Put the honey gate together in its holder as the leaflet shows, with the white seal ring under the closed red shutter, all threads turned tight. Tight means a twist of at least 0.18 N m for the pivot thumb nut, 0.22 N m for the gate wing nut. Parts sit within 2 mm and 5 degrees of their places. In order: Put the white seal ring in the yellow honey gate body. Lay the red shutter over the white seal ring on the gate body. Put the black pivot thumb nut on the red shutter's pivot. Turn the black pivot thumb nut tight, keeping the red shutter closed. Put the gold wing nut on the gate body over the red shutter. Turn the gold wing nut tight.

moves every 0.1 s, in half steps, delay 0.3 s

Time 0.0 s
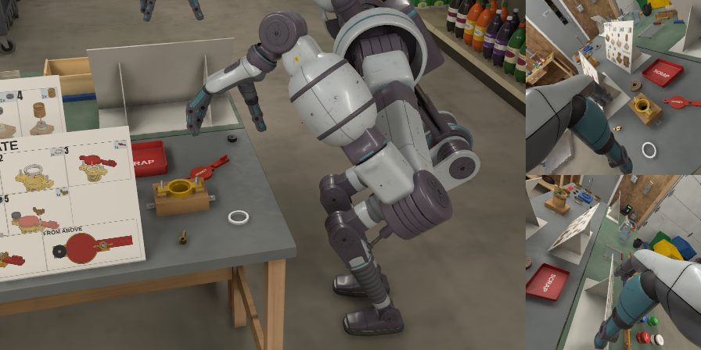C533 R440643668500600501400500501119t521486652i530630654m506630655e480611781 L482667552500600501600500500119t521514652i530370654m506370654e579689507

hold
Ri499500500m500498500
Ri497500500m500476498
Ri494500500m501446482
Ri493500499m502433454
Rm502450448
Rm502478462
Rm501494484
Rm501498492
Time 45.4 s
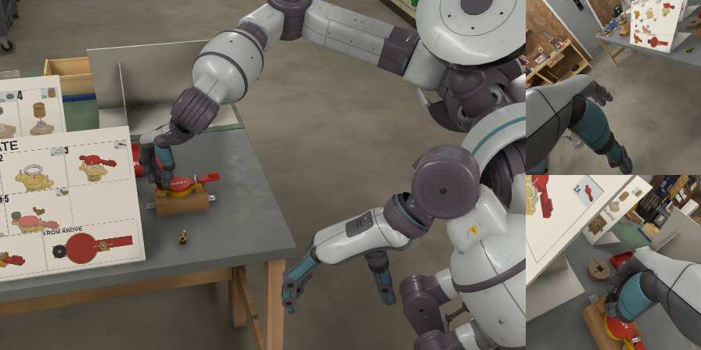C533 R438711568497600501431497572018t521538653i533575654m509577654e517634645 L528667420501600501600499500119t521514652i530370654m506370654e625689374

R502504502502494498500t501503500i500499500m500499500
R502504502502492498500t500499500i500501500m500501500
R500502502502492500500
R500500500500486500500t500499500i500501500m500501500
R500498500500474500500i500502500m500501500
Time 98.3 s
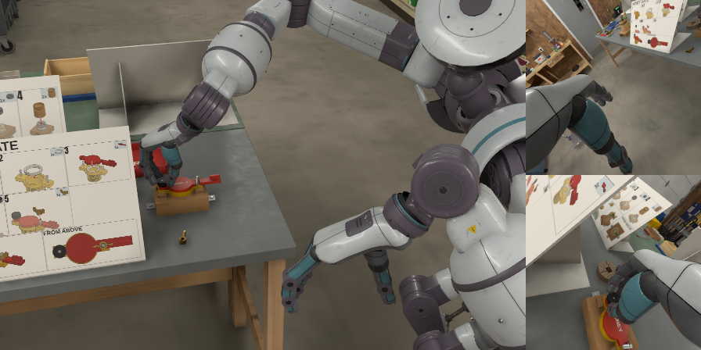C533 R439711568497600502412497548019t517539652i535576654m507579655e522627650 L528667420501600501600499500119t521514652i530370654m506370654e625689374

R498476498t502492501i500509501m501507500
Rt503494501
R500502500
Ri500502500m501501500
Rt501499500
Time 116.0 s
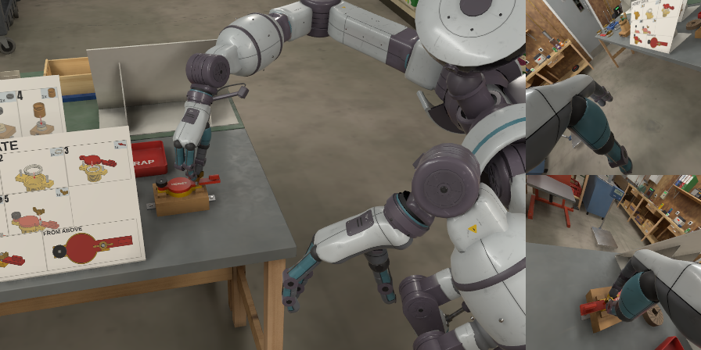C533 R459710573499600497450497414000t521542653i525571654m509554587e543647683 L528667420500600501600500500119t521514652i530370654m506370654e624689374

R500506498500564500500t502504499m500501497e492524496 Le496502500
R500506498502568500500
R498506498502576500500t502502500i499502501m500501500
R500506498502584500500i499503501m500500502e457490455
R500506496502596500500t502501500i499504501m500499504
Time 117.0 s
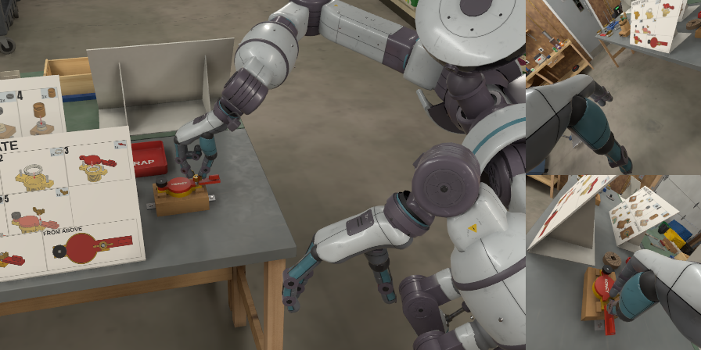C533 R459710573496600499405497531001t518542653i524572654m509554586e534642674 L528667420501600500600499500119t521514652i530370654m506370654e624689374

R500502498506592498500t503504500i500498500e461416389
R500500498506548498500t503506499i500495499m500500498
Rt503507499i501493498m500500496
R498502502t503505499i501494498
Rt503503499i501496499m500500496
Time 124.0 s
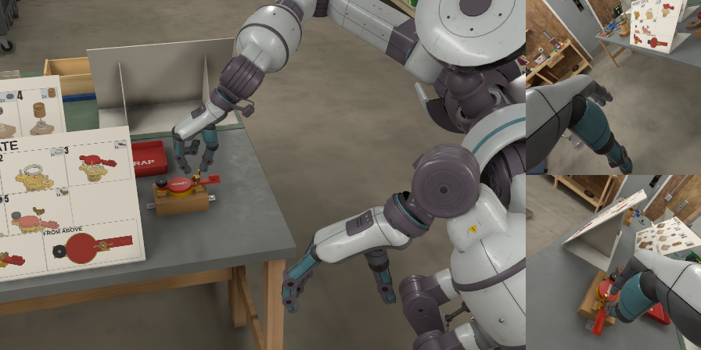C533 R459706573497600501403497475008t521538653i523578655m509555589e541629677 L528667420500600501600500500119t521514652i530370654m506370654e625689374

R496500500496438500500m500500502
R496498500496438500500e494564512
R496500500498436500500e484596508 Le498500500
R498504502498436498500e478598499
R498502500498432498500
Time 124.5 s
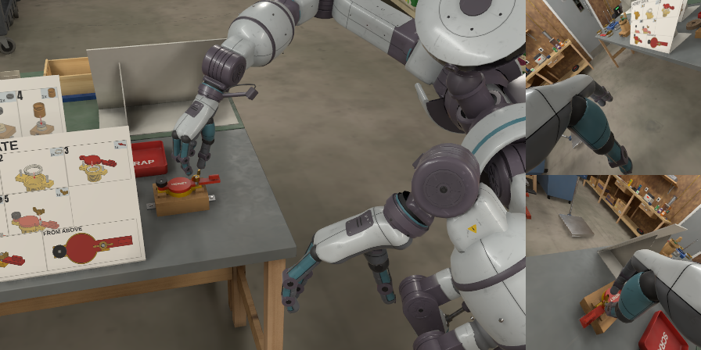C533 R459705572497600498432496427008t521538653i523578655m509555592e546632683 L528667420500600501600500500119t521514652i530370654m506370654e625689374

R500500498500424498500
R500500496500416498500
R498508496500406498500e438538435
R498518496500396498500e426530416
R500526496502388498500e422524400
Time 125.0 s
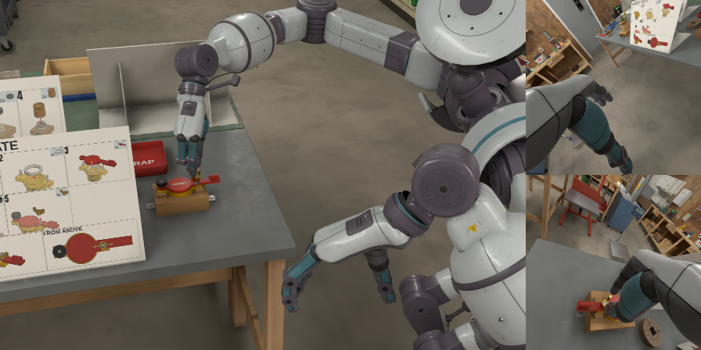C533 R459705572499600497486497401008t521538653i523578655m509555593e540651681 L528667420500600500600500500119t521514652i530370654m506370654e625689374

R502530496502384498500t501501500e421516388
R502522496502436498500t500504500i500496500e456498435
R500512496502524496500t500504499i500497499e510490516
R500500504502592498500t501507498i501494498m500500497e554486581
R502496508500616498500t501510497i501492497m500499496
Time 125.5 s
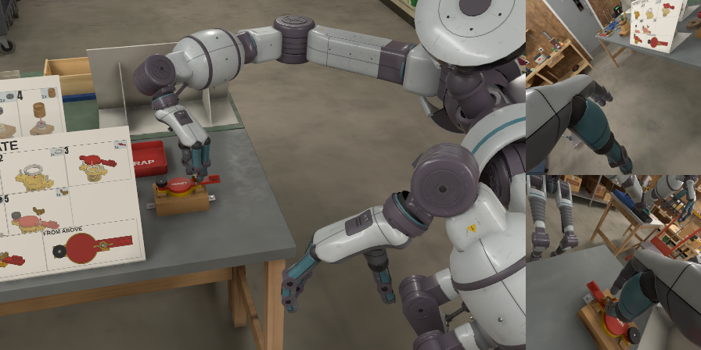C533 R459710572502600496569496428008t521538653i523578655m509555593e524659662 L528667420501600500600499500119t521514652i530370654m506370654e625689374

R504496504498612500500t502510497i501492498e578476594
R502498500496600500500i501492498m500500496
R502498498496588500500m500500496e557460557
R502502500496578500500i501496499m500500496
R504502498496570502500i501496499m500500496
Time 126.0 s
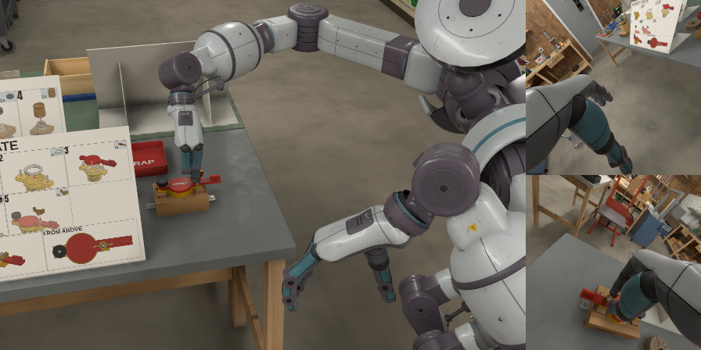C533 R459711572501600498500498400000t520544652i524572653m509554589e534655675 L528666420500600501600500500119t521514652i530370654m506370654e624689374

R502504500498566502500t502504499i501495498m500500496
R502506498498564500500m500500496e518458510
R504506500500564500500i500496499m500500497e508472502
R504506498500564500500m500501497
R502506498500564500500t503504500
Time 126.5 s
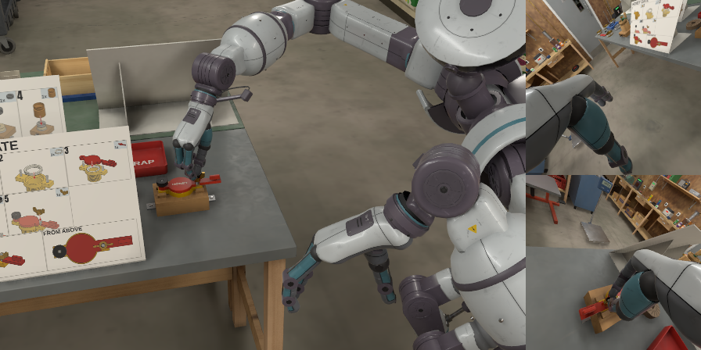C533 R459710573498600497440497420000t520548651i525569652m509554582e544645684 L528667420500600501600500500119t521514652i530370654m506370654e624689374

R500506498500570500500t503502500i500499500m500501498
R502506498500578500500t504500500i500501500m500501499
R502508498502586500500t503497501i499504501e459490459
R502508498502596500500t503496502i499505502m500500501e442478433
R500508496502606500500t503496502i499503501m500499503e428476412
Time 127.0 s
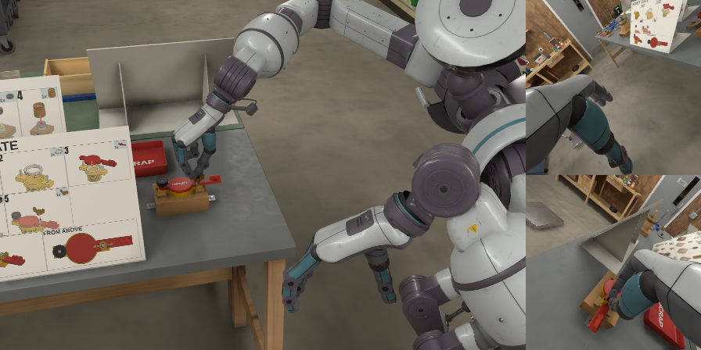C533 R459710573498600498409497459000t519550651i525567652m509555579e544640683 L528667420500600500600500500119t521514652i530370654m506370654e624689374

R502510496504614498500t503497501i500501500e420486398
R500510496504618498500t503496502e417492384
R500510494504620498500t503495502i500501500m500500502e423486378
R502512494506620496500t503496502e437448367
R502510494506592496500i500499500e459434389
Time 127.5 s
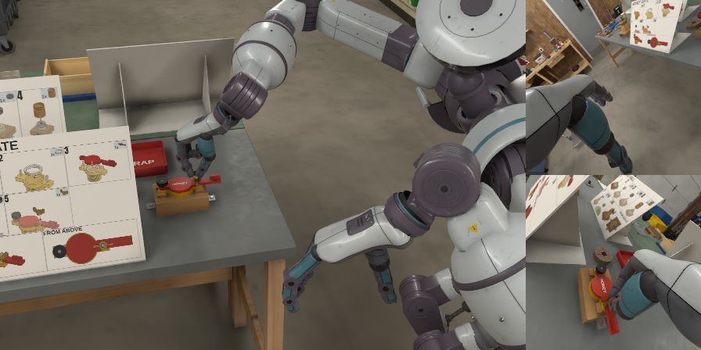C533 R460710573497600499413497550000t519550650i524571654m509555581e531636668 L528666420500600500600500500119t521514652i530370654m506370654e624689374

R500510496506548498500t503496502e480456434
Rm500500499
hold
Rt503494502i500499500m499500500
R500508498502490498500t503494502i500500501m500500501
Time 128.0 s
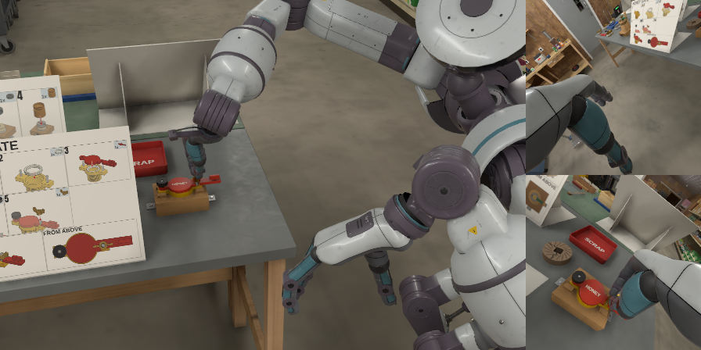C533 R460710573498600503468497595000t519553650i524572654m509555582e519626644 L528667419501600501600499500119t521514652i530370654m506370654e624689374

R498502498502450498500t503492502i500502500m500500503
R498496500500408500500t502488503i499505501m500501505e544484575
R500488502498386502500t502486503i499506500m500500505
R502482502498382502500t502488503e573498614
R500480500498382502500t501495501m500500503e577508612
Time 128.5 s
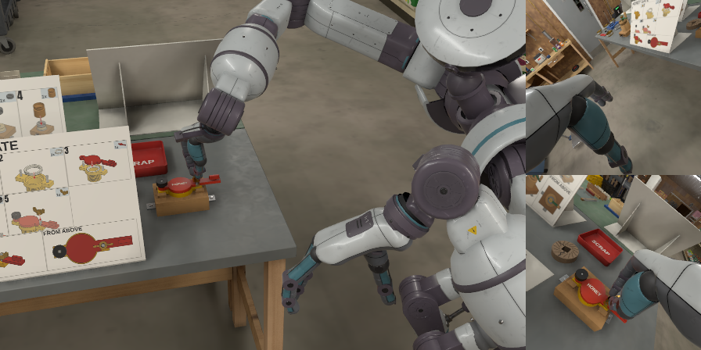C533 R459710573498600503449496586000t519550651i524572654m509555584e520625645 L528667420501600501600499500119t521514652i530370654m506370654e625689374

R498482500498386502500m500500503e576516604
R498488500496396502500e568526590
R498494502496408502500m500500503e556518567
R498496500496418500500e543506547
R498498500496426500500
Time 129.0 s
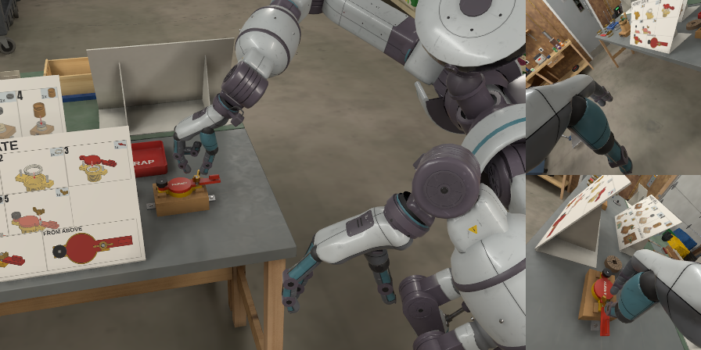C533 R459706573497600502400497505008t522538653i524578654m509555590e536625670 L528667420500600501600500500119t521514652i530370654m506370654e625689374

R498496498496432500500m500500501
R496500502496436500500
R496498500496438500500e498550514
R496500500496438500500e492580516
R498500498498436500500e484598508 Le498500500
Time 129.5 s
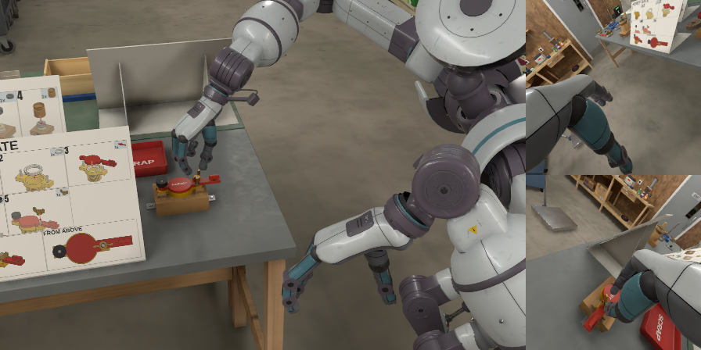C533 R459705572497600499419497442009t522538653i523578654m509555592e545628681 L528667420500600501600500500119t521514652i530370654m506370654e625689374

R498502500498436500500
R498502500500430498500
R498502498500422498500
R500502496500416498500e447546451
R500508496500406498500e438536435
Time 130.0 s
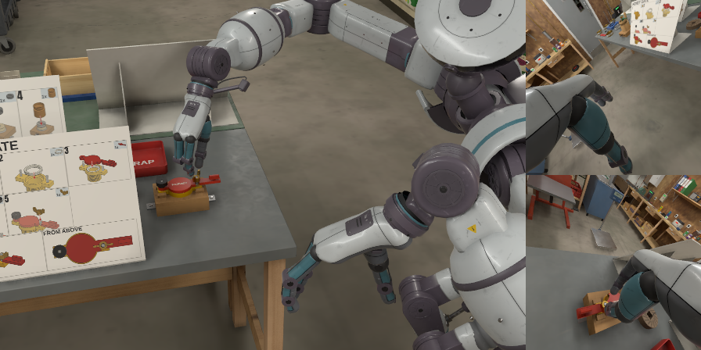C533 R459705572498600497460496408009t522538653i523578654m509555592e543645684 L528667420500600501600500500119t521514652i530370654m506370654e624689374

R500516496500396498500e428530416
R502524494500386498500e420526398
R502532494502384498500t500502500i500501501e423522390
R502526496502444498500t500504500i500497501e461514443
R498510498502534498500t500501500i500498500e515502524
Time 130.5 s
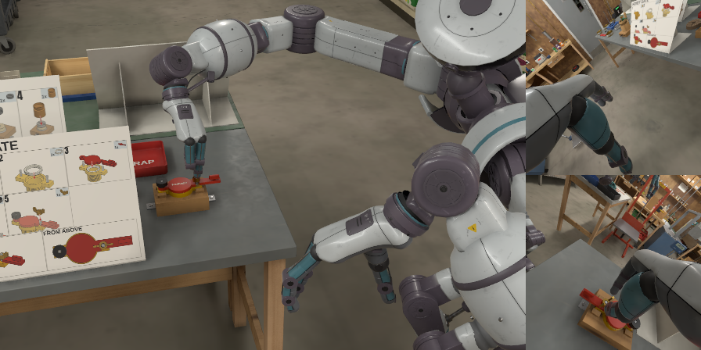C533 R459707572501600496538496407009t522538653i523578654m509555592e531655671 L528667420500600500600500500119t521514652i530370654m506370654e624689374

R500500506502598498500t500505499i500496499e560494587
R502496508500616498500t500502500i500499500
R502496504498610500500t500501500e576472590
R500500500496598500500t501504499i501494499
R500498498496588502500t502508498i502490497m500499496
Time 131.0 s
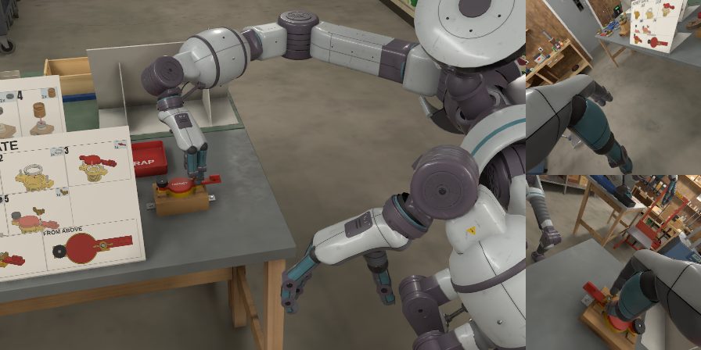C533 R459711572502600498534497406006t521540653i524576655m509555593e527658666 L528667420500600501600500500119t521514652i530370654m506370654e624689374

R502500500496578502500t502508498i501492498e545462541
R504498500496568502500t502507498i500497498
R502500500498564500500t502506499i499500500m500500496e524452517
R502500498498564500500t502504499m500500496
R502500498500564500500t503507498i500497499m500500496e508476504
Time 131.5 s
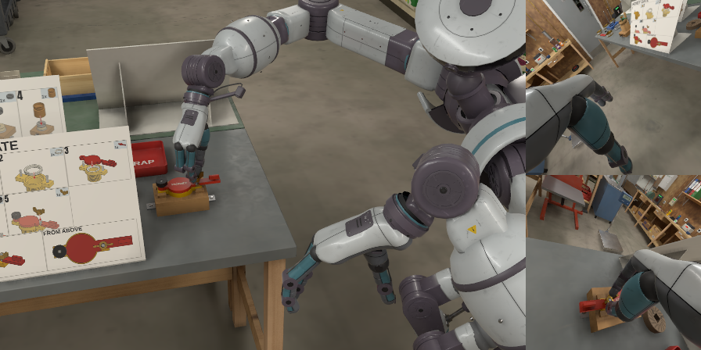C533 R459711572499600497457497410002t520540653i524572654m509554589e541649682 L528667420501600501600499500119t521514652i530370654m506370654e624689374

R504502498500564500500m500500496
R502502498500564500500t504506499m500500496
R500502498500570500500t504506498
R500502498502578500500t504509498i501494499m500501497e469488469
R502502498502586500500i501494498
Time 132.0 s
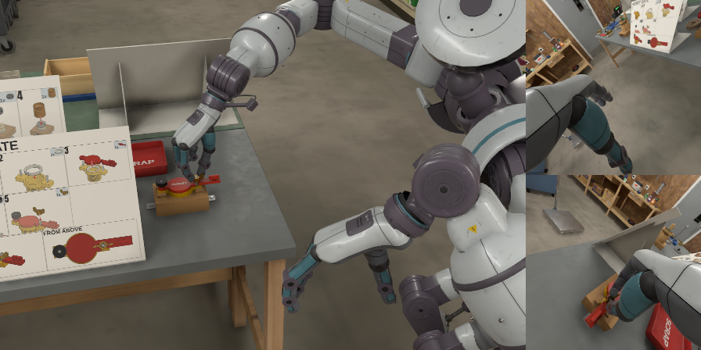C533 R459711573498600497416497445001t520542653i524573654m509554583e545642685 L528667420501600501600499500119t521514652i530370654m506370654e624689374

R502502496504598500500t504510498i501493498m500501498e440478433
R500504496504610500500t504508498i501494498
R500504496504618500500t503506498e415482388
R500506498504622498500i500496499
R502506496504620498500t503504499i500497499e425474372
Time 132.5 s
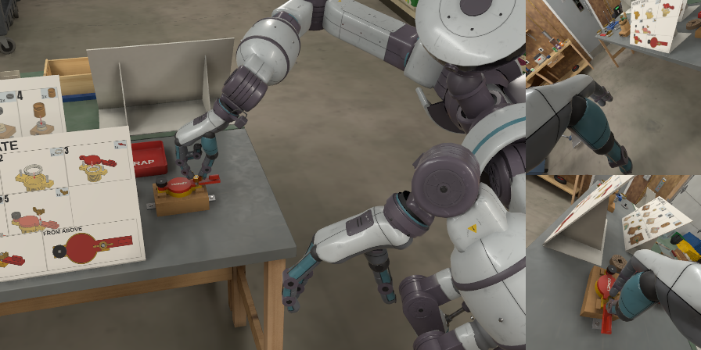C533 R460711573497600499401497515000t521543653i524573654m509555580e537639677 L528667420501600500600499500119t521514652i530370654m506370654e624689374

R502506496506618496500m500500501e441436367
R502504496506584498500e463428393
R500502498506540498500m500500502
Rm500500502
Rt503504499i500495499m500500502
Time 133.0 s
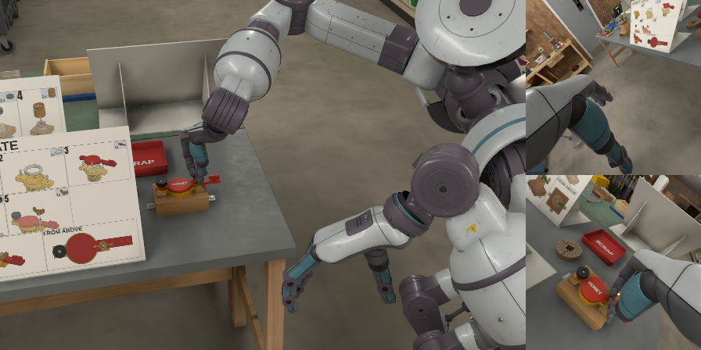C533 R460711573497600501460498592001t521543652i524573654m509555580e520632650 L528667420501600500600499500119t521514652i530370654m506370654e624689374

R500504500
R500502498502484498500t501503499i500497499
R500496498500442498500t500501500i500500499m500500499e525488543
R500488500500402500500t500499500i500501500e548480579
R500482502498384502500e567484606
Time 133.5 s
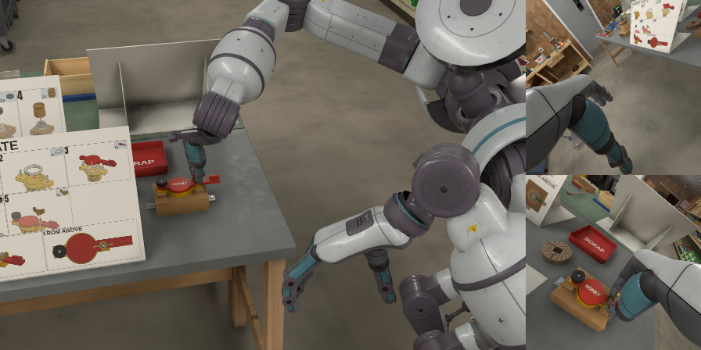C533 R460711573498600503467496594001t521543652i524573654m509555582e519627643 L528667420501600501600500500119t521514652i530370654m506370654e624689374

R500480502498382502500t500497500i500502500m500500501e575498616
R500482502498382502500t500496500i500503500m500499506e579514616
R498482502496388502500t500496501m500500505e579522608
R498486502496400502500i499502501m499501505e568524588
R498492500496412500500i499501501m499501504e554512563
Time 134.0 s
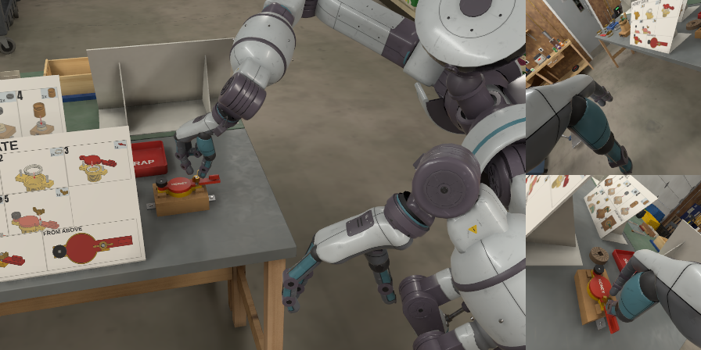C533 R460708573497600502408496538003t521541652i524575654m509555582e530624661 L528667420500600501600500500119t521514652i530370654m506370654e624689374

R498496500496420500500e541508545
R498498500496428500500m500500503
R496498500496434500500m500500502
R496498500496438500500m500500502e508524516
R496498500496440500500
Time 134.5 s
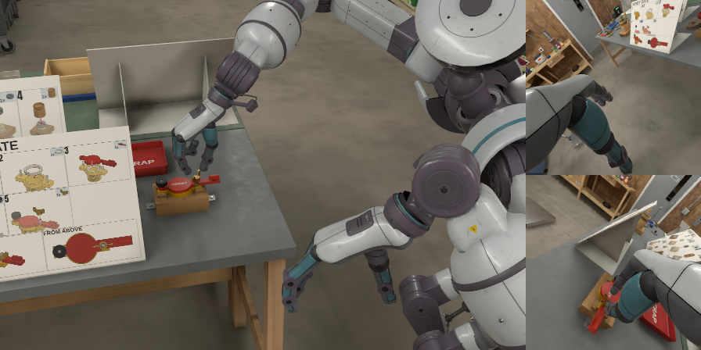C533 R459706573497600500406497466009t521538653i523578655m508555589e544627679 L528667420500600501600500500119t521514652i530370654m506370654e624689374

R496500498496438500500m500499502e494570516
R496500498498438500500e482600510 Le500502500
R498502502498436498500e476598499
R498502500500430498500
R498500498500422498500
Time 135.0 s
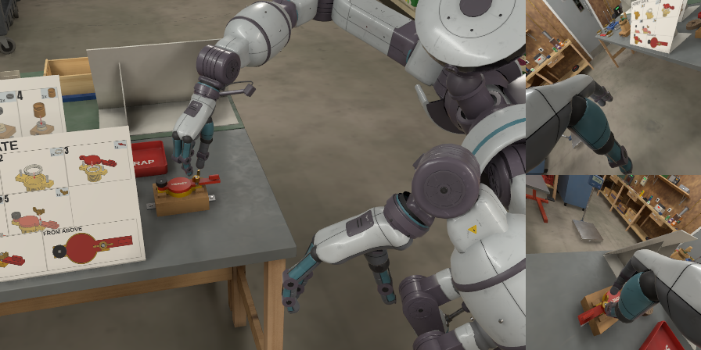C533 R459705572497600497442496418008t521538653i523578655m508555592e545635683 L528667420500600501600500500119t521514652i530370654m506370654e624689374

R500504494500414498500
R500510496500404498500e436538433
R500518496500394498500e426530414
R500524496500386498500e422524398
R502528494502388498500t500502500i500498500e423520390
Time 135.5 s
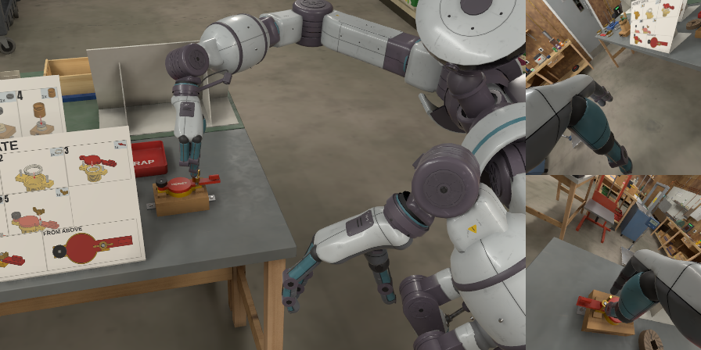C533 R459706572499600497496497400008t521538653i523578655m508554593e537653678 L528667420500600500600500500119t521514652i530370654m506370654e624689374

R502522496502454498500e467512451
R500510498502542498500t501506499i501494499m500500499e521502532
R500500508502600498500t500501500i500498500m500500501e562490591
R502496508500616498500t501505499i501495499m500500499e576482600
R502498504498610498500t501507498i501493498m500499496e574476588
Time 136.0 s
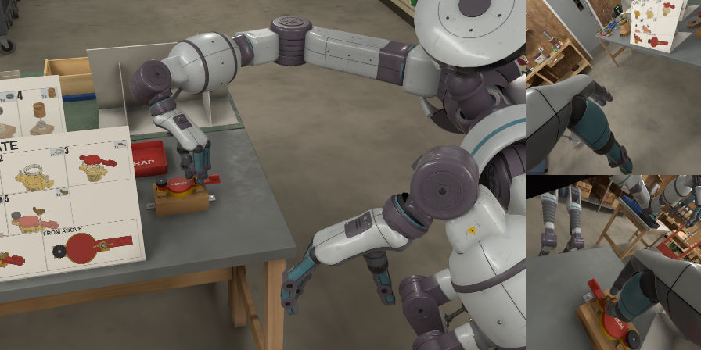C533 R459711571502600497565496424006t521539653i524576655m508554593e522659659 L527667419501600501600499500119t521514652i530370654m506370654e624689374

R500496498496598500500t502506499
R502500498496586500500m500500496
R502498500496576502500i500497499m500500496e543460539
R504498500496570502500t502506499i500499500m500500496
R504498498498566502500t503505499m500500496
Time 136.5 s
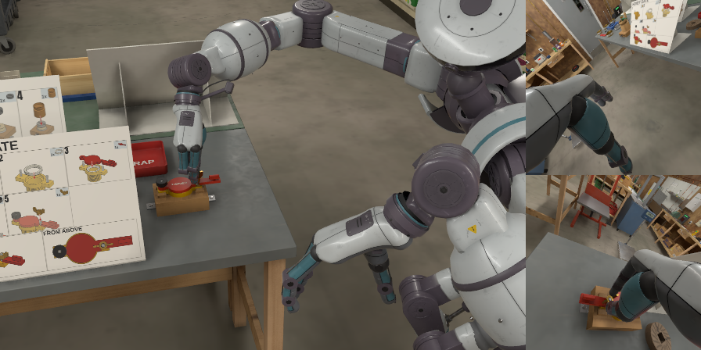C533 R459712572500600498481498402003t520540653i524572654m508554589e537653679 L528667420500600501600500500119t521514652i530370654m506370654e624689374

R504500498498564500500t503503499i500500501m500501499
R504502498500564500500m500500501
R504502498500564500500m500500503
R502500498500564500500t502502500i500499499m500500503
R500502498500570500500m500500503
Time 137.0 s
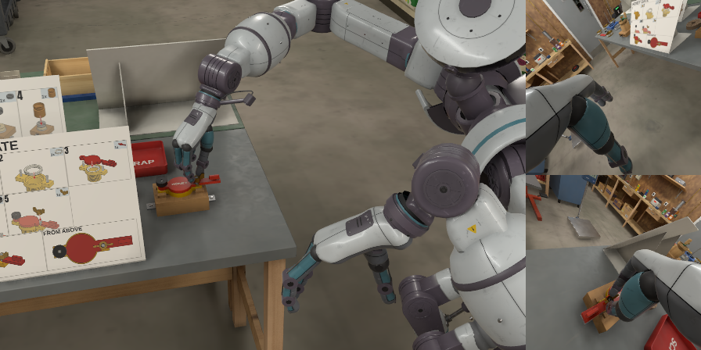C533 R459711573498600497430497429003t520540653i524573655m508554584e545644685 L528667420501600501600499500119t521514652i530370654m506370654e624689374

R500502498502580500500i500500499m500500503
R502502498502588500500e453486449
R502502498502600500500m500500502
R502502496504612500500i500498500e424482410
R502504496504618498500t502503499i500497499m500500499e415482388
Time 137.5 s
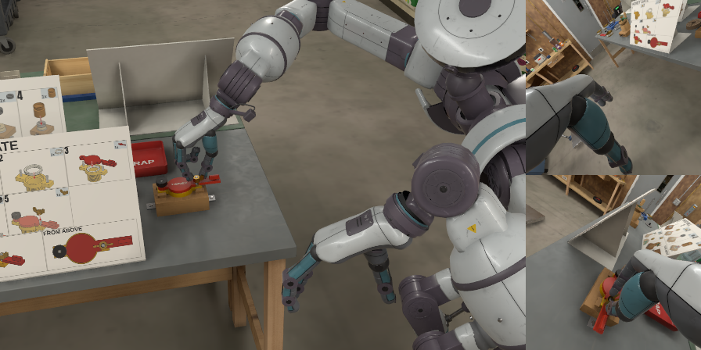C533 R459711573497600498402497482004t520540653i524574655m508554589e542641682 L528667420501600500600499500119t521514652i530370654m506370654e624689374

R500502496504620498500m500500498
R502502496504620498500i500497499e427470372
R504504496506616496500t503504499e441436365
R502500496506580498500t503506499i501493499m500500497e466430399
R502498496506536498500t502508498i501491498m500500496
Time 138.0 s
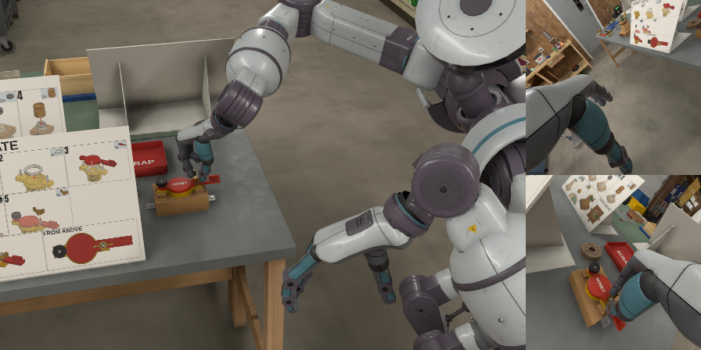C533 R460711573497600500429498571003t520541653i524574655m509554589e526638662 L528667420501600500600499500119t521514652i530370654m506370654e624689374

hold
R500502500502502498500t502504499i501493498m500500496
Rt502503499i501495498m500500496
R500500498t502502500i501496499m500501498
R500498500500486500500t501501500i500498499
